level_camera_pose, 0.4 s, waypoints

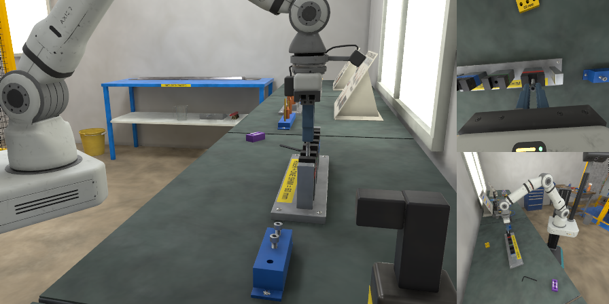R 153 179 756, 2 100 2, -25 2 -97, 12. Base. Camera 323, -1 27 96, 100 2 0
R538545439502600502475502403012 B500500500

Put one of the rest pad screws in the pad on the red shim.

R538551439502600502475502403000
